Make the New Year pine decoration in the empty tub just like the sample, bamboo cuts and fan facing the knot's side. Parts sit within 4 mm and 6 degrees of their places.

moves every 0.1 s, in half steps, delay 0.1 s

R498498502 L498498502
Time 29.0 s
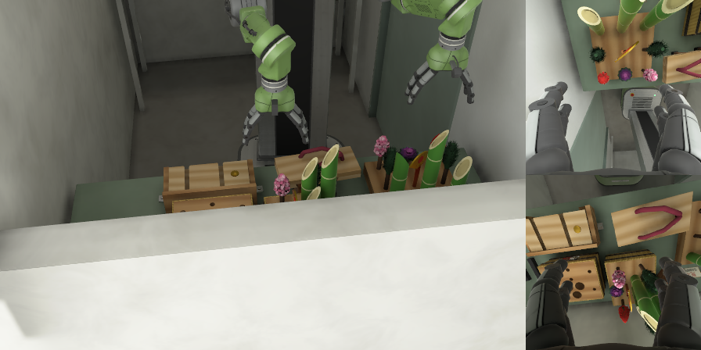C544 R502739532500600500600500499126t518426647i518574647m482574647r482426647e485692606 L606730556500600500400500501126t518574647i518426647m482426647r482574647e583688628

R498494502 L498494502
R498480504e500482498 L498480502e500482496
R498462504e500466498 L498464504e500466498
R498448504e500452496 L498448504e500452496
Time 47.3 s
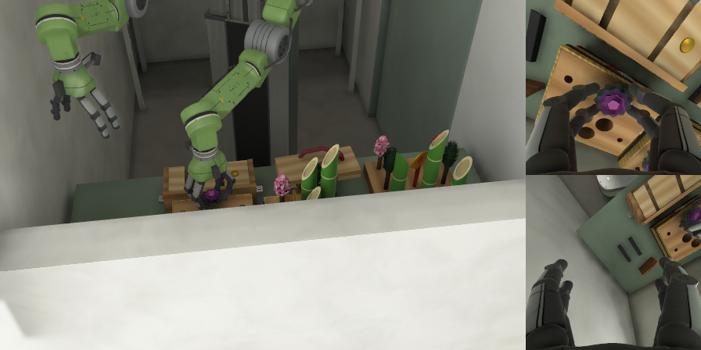C544 R391719526500600500588500452126t518426647i518574647m482574647r482426647e410679598 L461774514500600500581500558041t519529646i518472646m482471646r482529646e499703581

Li500498500m500499500r500502500
hold
Li500499500
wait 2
L501482502t500503500i500497500m500497500r500503500
L501464504t500498500i500502500m500503500r500498500
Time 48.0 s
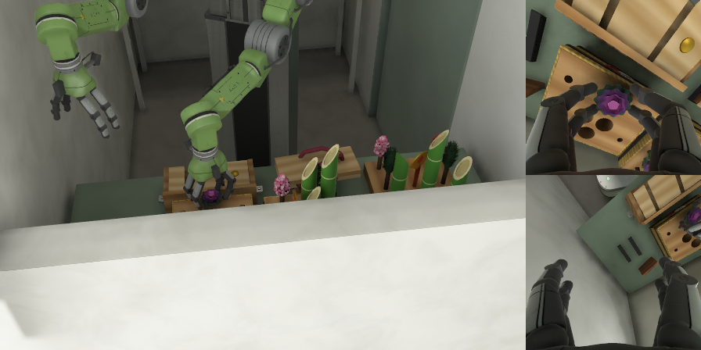C544 R391719526500600500588500452126t518426647i518574647m482574647r482426647e410679598 L461774514500600500581500558045t519531646i518469646m482469646r482531646e499703581

L508448506500502500500t500497500i500504500m500504500r500496500
L520444510500506500500t500493499i500510498m500510498r500490498
Re499498496 L548450519500512500500t500498500i500502500m500501500r500498500e525502526
L577462530500518500500t500497500i500504500m500504500r500496500e538508541
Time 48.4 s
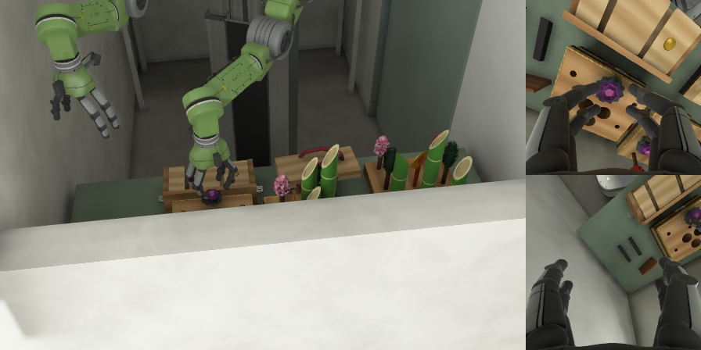C544 R391719526500600500588500452126t518426647i518574647m482574647r482426647e410679598 L463764515500600499583501556037t519527646i518474646m482475646r482526645e501701583

L598474538502524499500t500502501i500497501m500497501r500503501e544510553
L606480542502526499500r500502501e543508558
L611488545502526499500e539510559
L612490542499526498500e533508559
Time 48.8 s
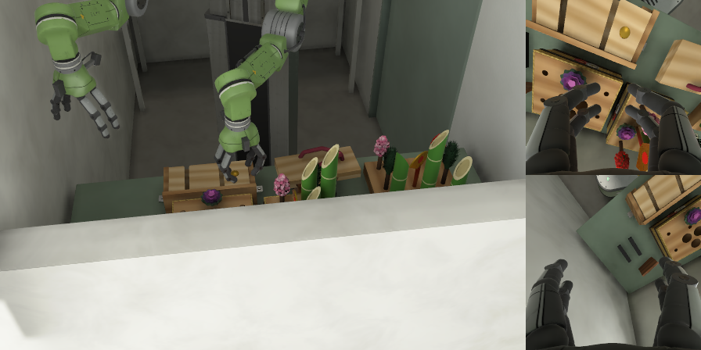C544 R391719527500600500588500452126t518426647i518574647m482574647r482426647e410678598 L483758523499600500591501541039t519528647i518473646m482473646r482527646e509703593

L613494538501528497500e525508553
L613496534501526497500e516506545
Re499498498 L616498529501522497500e511510534
L617500524499518498500
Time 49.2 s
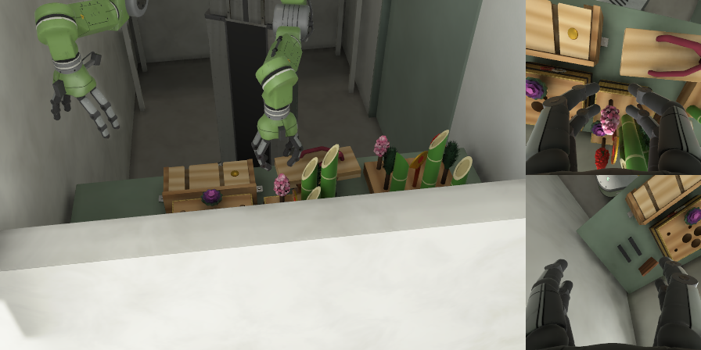C544 R391719526500600500588500452126t518426647i518574647m482574647r482426647e410678598 L506757530499600500597501524040t519528647i518472646m482472646r482528647e515705605

L617504520499514498500
L617506520
L617504524501492497500
L614504529501480497500
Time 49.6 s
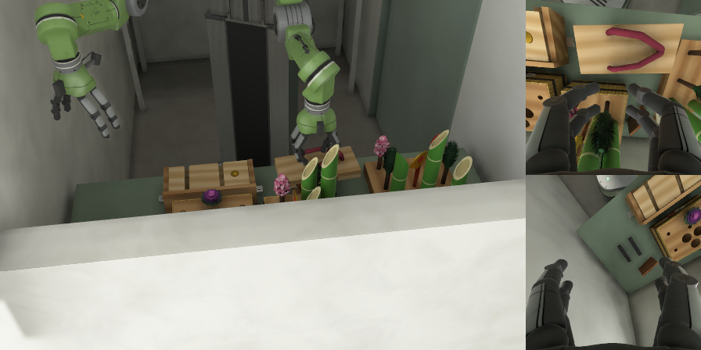C544 R391719526500600500588500452126t518426647i518574647m482574647r482426647e410678598 L530758534499600499599501517040t519528647i518472646m482472646r482528647e515707609

L606502536501470497500
L597502541501462497500
L593498548499460498500
L591496557499462498500
